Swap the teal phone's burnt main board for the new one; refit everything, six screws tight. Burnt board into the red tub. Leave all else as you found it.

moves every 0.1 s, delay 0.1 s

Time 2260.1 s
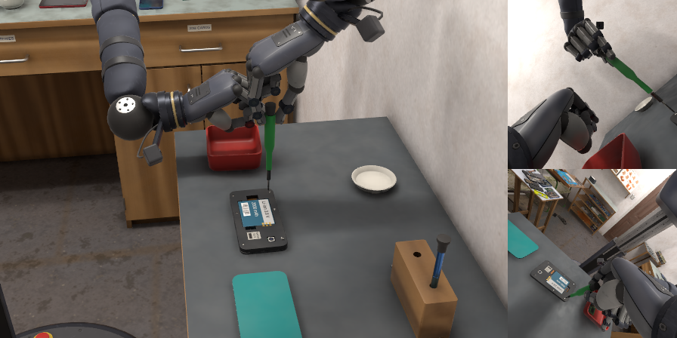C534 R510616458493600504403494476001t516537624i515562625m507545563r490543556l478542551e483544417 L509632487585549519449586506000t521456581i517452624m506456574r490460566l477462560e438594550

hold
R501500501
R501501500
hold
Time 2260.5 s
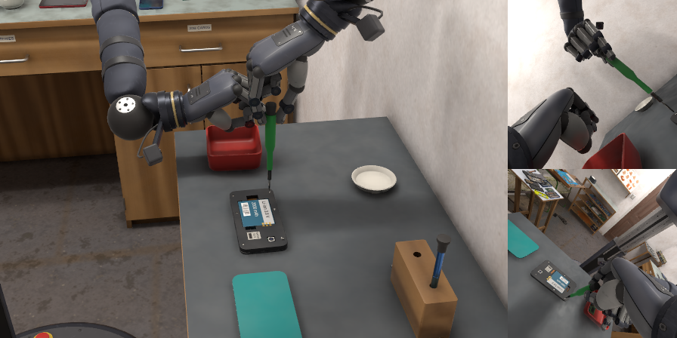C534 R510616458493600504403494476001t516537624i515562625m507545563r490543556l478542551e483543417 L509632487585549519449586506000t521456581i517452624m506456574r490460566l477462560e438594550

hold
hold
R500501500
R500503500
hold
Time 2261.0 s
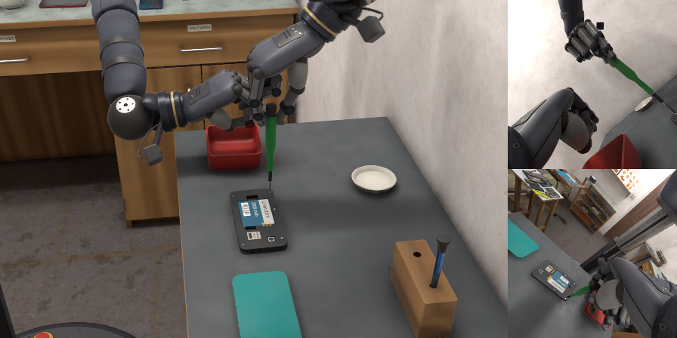C534 R510617458493600504403494476001t516537624i515562625m507545563r490543556l478542551e483544418 L509632487585549519449586506000t521456581i517452624m506456574r490460566l477462560e438594550

hold
R500500500
R500499500
Rt500518494
hold
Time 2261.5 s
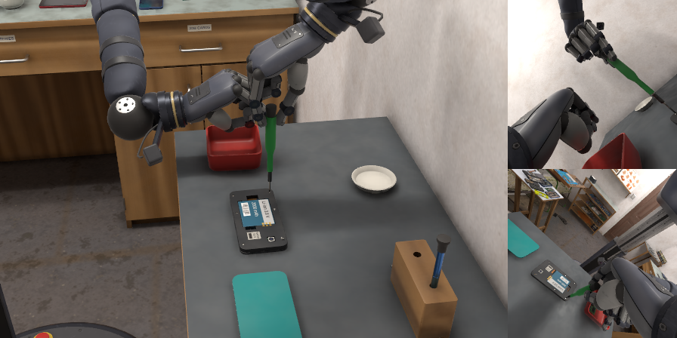C534 R510617458493600504403494476001t516537624i515562625m507545563r490543556l478542551e483544418 L509632487585549519449586506000t521456581i517452624m506456574r490460566l477462560e438594550

hold
hold
hold
hold
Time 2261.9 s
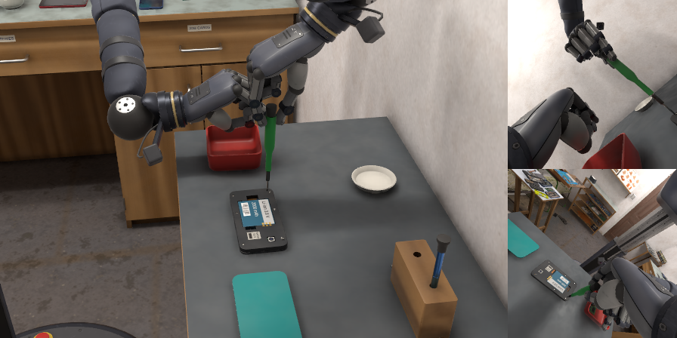C534 R510617458493600504403494476001t514537625i515562625m507545563r490543556l478542551e483544417 L509632487585549519449586506000t521456581i517452624m506456574r490460566l477462560e438594550

R500498501
hold
R500498500
Rt502518493
hold
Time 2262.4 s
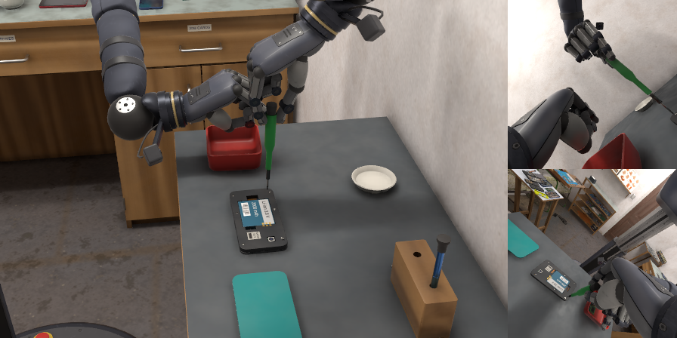C534 R510616458493600504403494476001t514537625i515562625m507545563r490543556l478542551e483544417 L509632487585549519449586506000t521456581i517452624m506456574r490460566l477462560e438594550

R500500500
hold
hold
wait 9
R499500500500500498500
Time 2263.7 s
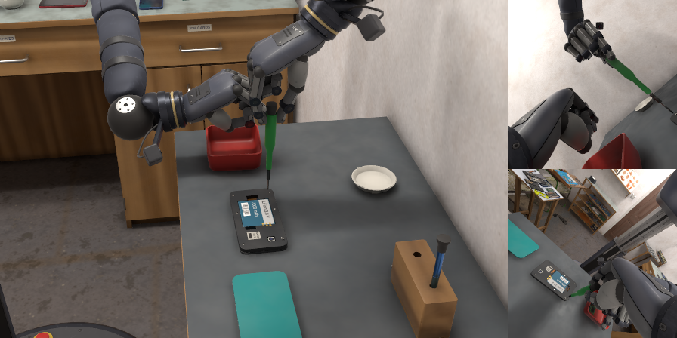C534 R510616458493600504403494476001t514537624i515562625m507545563r490543556l478542551e483544417 L509632487585549519449586506000t521456581i517452624m506456574r490460566l477462560e438594550

R498500499500500497500t503518493
hold
hold
hold
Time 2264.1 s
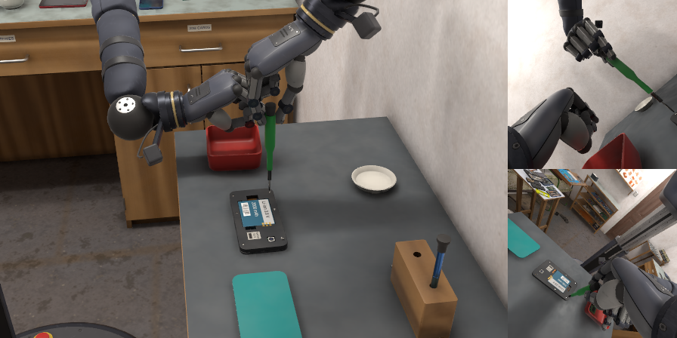C534 R510616458496600504403497476001t515537624i515562625m507545563r490543556l478542551e483543415 L509632487585549519449586506000t521456581i517452624m506456574r490460566l477462560e438594550

R500500501
hold
hold
R500501500
hold
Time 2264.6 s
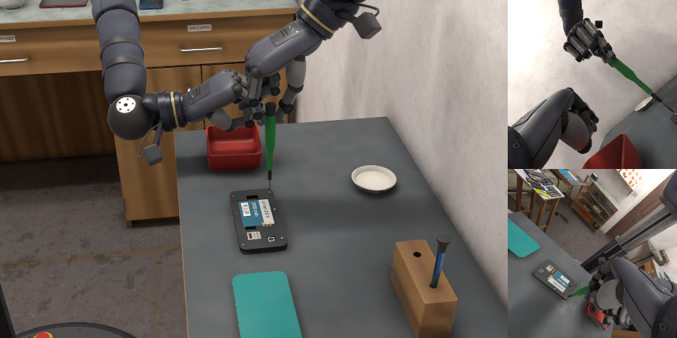C534 R510616458496600504403497476001t515537624i515562625m507545563r490543556l478542551e483543416 L509632487585549519449586506000t521456581i517452624m506456574r490460566l477462560e438594550

hold
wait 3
R500500499
hold
hold
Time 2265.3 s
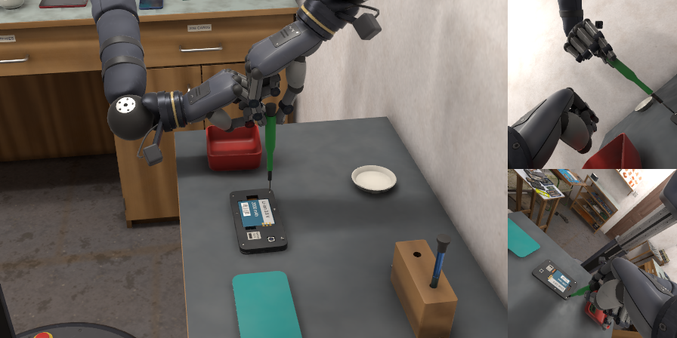C534 R510617458496600504403497476001t515537624i515562625m507545563r490543556l478542551e483543416 L509632487585549519449586506000t521456581i517452624m506456574r490460566l477462560e438594550

hold
R499502500
R499503500
hold
hold
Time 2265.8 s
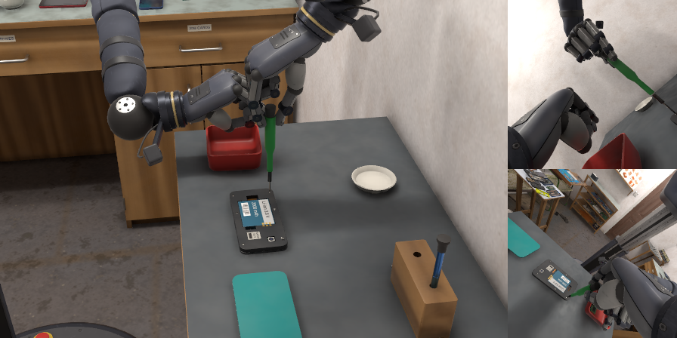C534 R510617458496600504403497476001t515537624i515562625m507545563r490543556l478542551e483544416 L509632487585549519449586506000t521456581i517452624m506456574r490460566l477462560e438594550

R500500500
R500498500
hold
hold
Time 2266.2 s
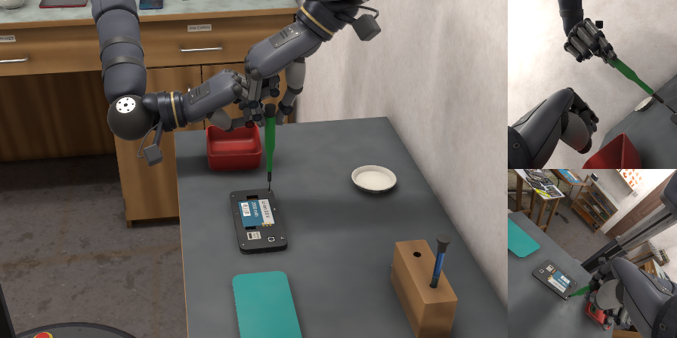C534 R510617458496600504403497476001t515537624i515562625m507545563r490543556l478542551e483544415 L509632487585549519449586506000t521456581i517452624m506456574r490460566l477462560e438594550

R500500500
hold
hold
hold
R500500501
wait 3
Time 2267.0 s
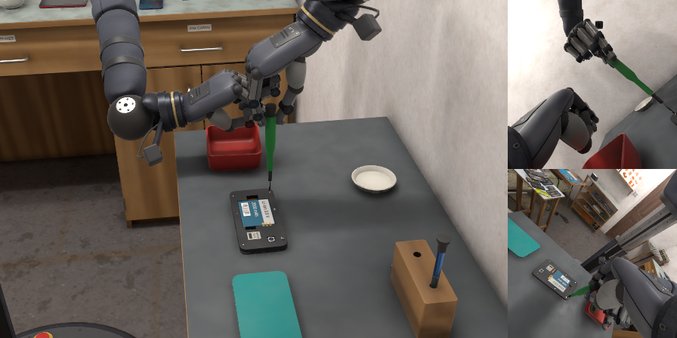C534 R510617458496600504403497476001t515537624i515562625m507545563r490543556l478542551e483544416 L509632487585549519449586506000t521456581i517452624m506456574r490460566l477462560e438594550

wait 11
R499499499
hold
R500500500
hold
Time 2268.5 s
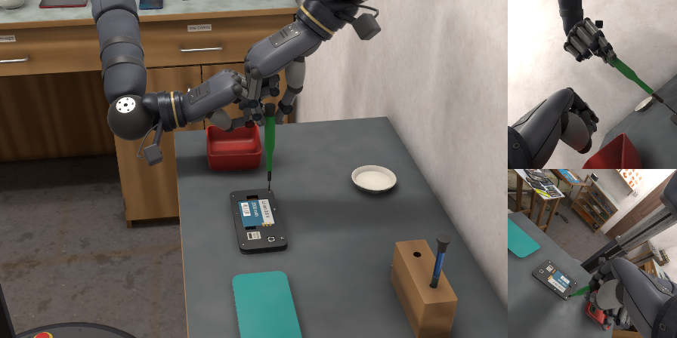C534 R510617458496600504403497476001t515537624i515562625m507545563r490543556l478542551e483544415 L509632487585549519449586506000t521456581i517452624m506456574r490460566l477462560e438594550

hold
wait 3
R500501500
R500502500
hold
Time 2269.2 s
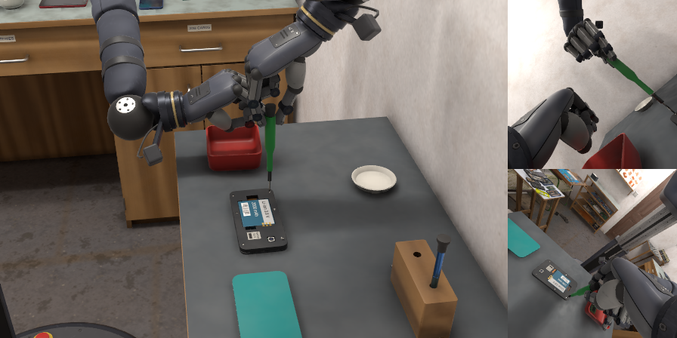C534 R510617458496600504403497476001t515537624i515562625m507545563r490543556l478542551e483544416 L509632487585549519449586506000t521456581i517452624m506456574r490460566l477462560e438594550

hold
R500502500
hold
R500503500
R500503500500501500500
R500503500499507500500
R500503499499515500500
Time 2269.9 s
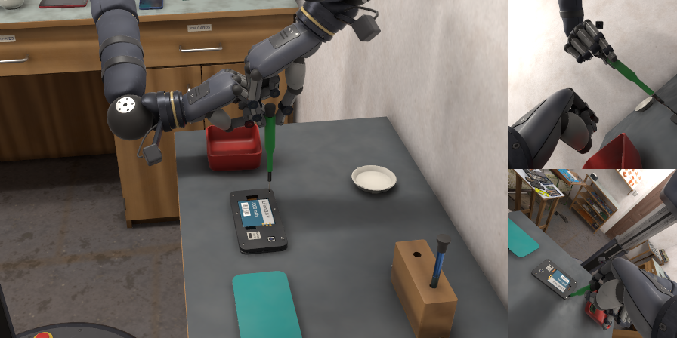C534 R510617459496600503402496480001t515537624i515562625m507545563r490543556l478542551e483544416 L509632487585549519449586506000t521456581i517452624m506456574r490460566l477462560e438594550

R501503498500524500500e499502483
R501503497500530500500
R500503497500533500500
R500503498501534500500
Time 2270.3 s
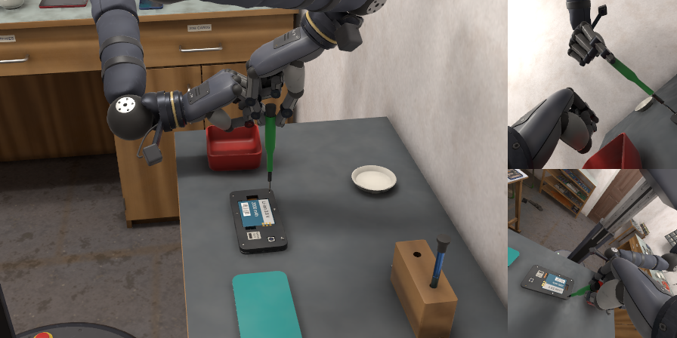C534 R510617458497600504401497513001t515537624i515562625m507545563r490543556l478542551e482545410 L509632487585549519449586506000t521456581i517452624m506456574r490460566l477462560e438594550

R500503498500535500500e489505463
R499503498500535500500
R499503498500534500500
R499503498500533500500e485503465
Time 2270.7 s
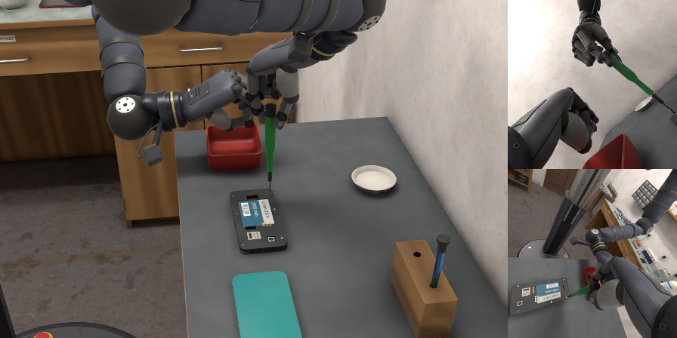C534 R510617458500600505420497559001t515537624i515562625m507545563r490543556l478542551e478547395 L509632487585549519449586506000t521456581i517452624m506456574r490460566l477462560e438594550

R499503498500528500500
R499503498500520500500
R500503499501511500500
hold
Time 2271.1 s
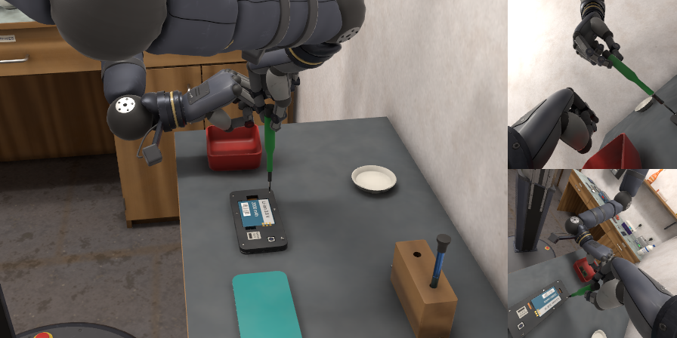C534 R509617457502600505446497584001t515537624i515562625m507545563r490543556l478542551e473548383 L509632487585549519449586506000t521456581i517452624m506456574r490460566l477462560e438594550

R500503500500501500500
hold
hold
R500503498499507500500
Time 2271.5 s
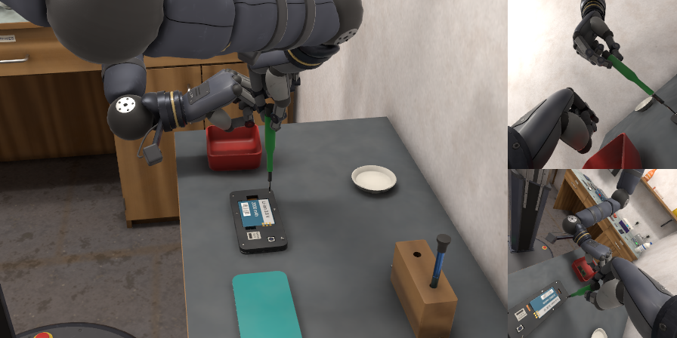C534 R509617458502600506447496585001t515537624i515562625m507545563r490543556l478542551e472548382 L509632487585549519449586506000t521456581i517452624m506456574r490460566l477462560e438594550

R500503498499515500500
R499503498500524500500e490497480
R499503498500530500500
R499503498500533500500
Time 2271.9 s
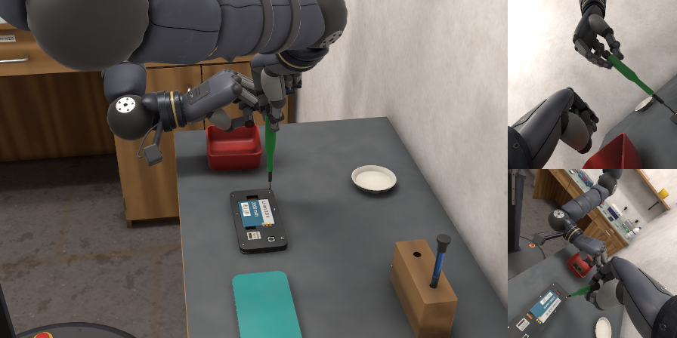C534 R509617457504600504476497597001t515537624i515562625m507545563r490543556l478542551e469547375 L509632487585549519449586506000t521456581i517452624m506456574r490460566l477462560e438594550

R498503498500534500500
R498503499500534500500
R498503500500533500500e489501487
R497503501500533500500e482520491
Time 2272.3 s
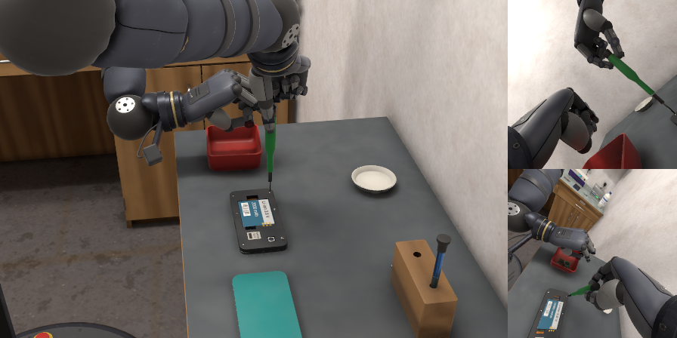C534 R509617457505600502519497598001t515537624i515562625m507545563r490543556l478542551e465544369 L509632487585549519449586506000t521456581i517452624m506456574r490460566l477462560e438594550

R498503500500533500500
R499503499500528500500t503517494
R500503499500521500500
R500503499500512500500
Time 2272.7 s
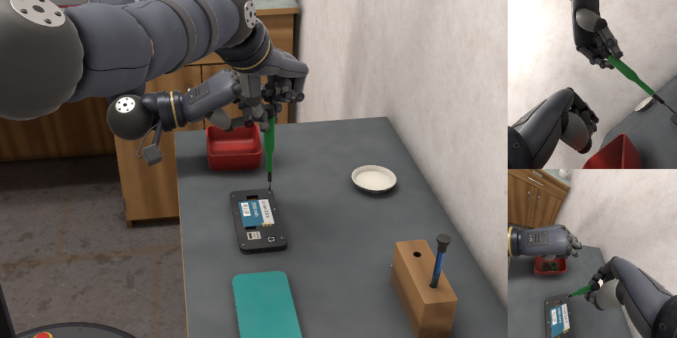C534 R508617457505600500557497582001t515537624i515562625m507545563r490543556l478542551e459552367 L509632487585549519449586506000t521456581i517452624m506456574r490460566l477462560e438594550

R500503500500505500500
R501503499
hold
R500503499499501500500
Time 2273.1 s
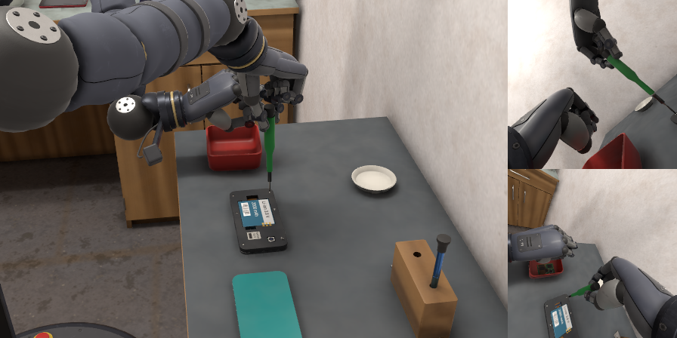C534 R508617457506600501563496577001t516537624i515562625m507545563r490543556l478542551e457555367 L509632487585549519449586506000t521456581i517452624m506456574r490460566l477462560e438594550

R500503499499506500500
R500503500499514501500
R499503500500523501500
R499503500500530500500
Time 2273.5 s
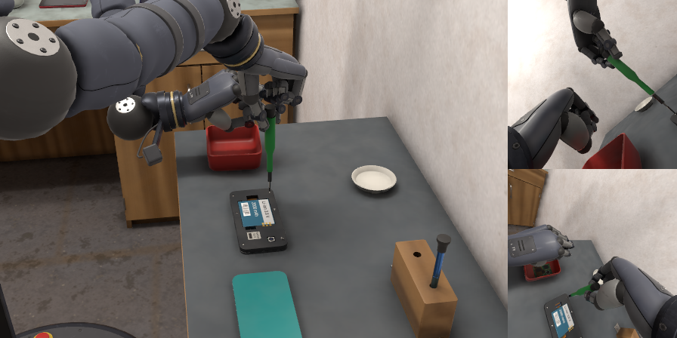C534 R508617457505600499573497568001t515537624i515562625m507545563r490543556l478542551e456557368 L509632487585549519449586506000t521456581i517452624m506456574r490460566l477462560e438594550

R499503500499533500500
R499503500499534500500
R499503501500535500500
R500503501500535500500e501522530
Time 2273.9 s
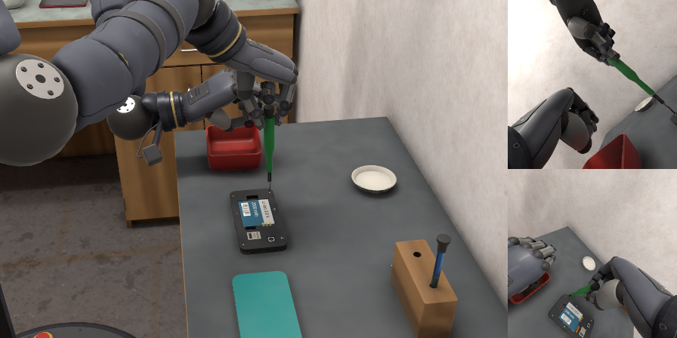C534 R508617458504600497596497527001t516537624i515562625m507545563r490543556l478542551e453568375 L509632487585549519449586506000t521456581i517452624m506456574r490460566l477462560e438594550

R500503501499535500500
R500503501499534500500
R500503501499528501500
R499503500499521501500
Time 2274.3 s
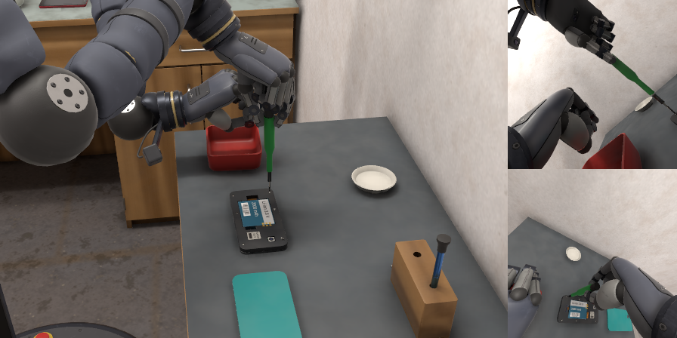C534 R508617458502600496597497474001t516537624i515562625m507545563r490543556l478542551e454578391 L509632487585549519449586506000t521456581i517452624m506456574r490460566l477462560e438594550

R500503499499512500500
R500503499
hold
hold
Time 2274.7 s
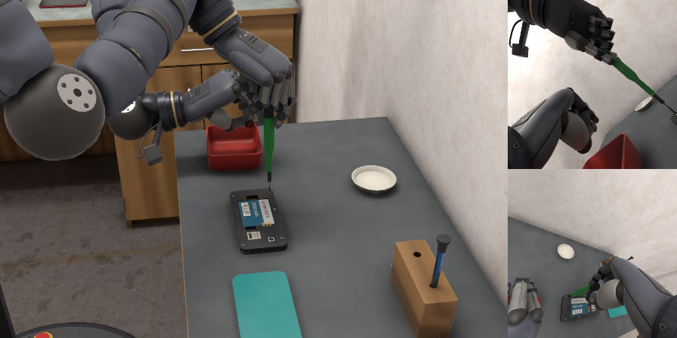C534 R508617458502600495593496464001t516537624i515562625m507545563r490543556l478542551e454579394 L509632487585549519449586506000t521456581i517452624m506456574r490460566l477462560e438594550

R500501500
R500499500
R500497500
R500496499500498500500
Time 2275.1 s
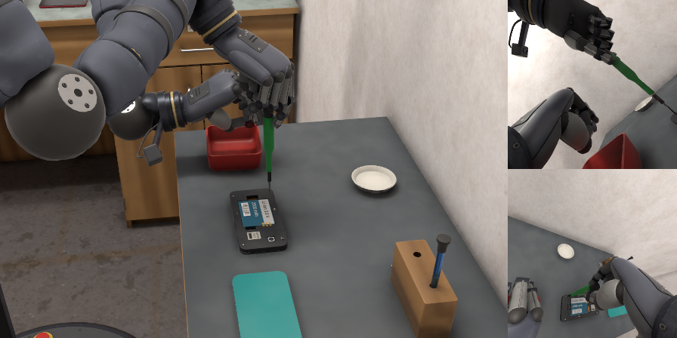C534 R508617458502600495593497464001t516537624i515562625m507545563r490543556l478542551e454579395 L509632487585549519449586506000t521456581i517452624m506456574r490460566l477462560e438594550

R501497499500489500500e502492486
R501499499500476500500
R501500498500461500500
R500501498501450500500e498471451
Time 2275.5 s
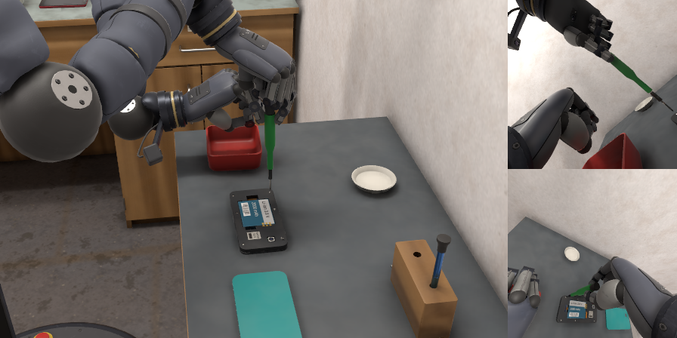C534 R508616458503600495599497488001t516537624i515562625m507545563r490543556l478542551e454576389 L509632487585549519449586506000t521456581i517452624m506456574r490460566l477462560e438594550

R500500498501445500500
R500499498501445501500
R501499498501450501500
R501499499501457500500e516459484
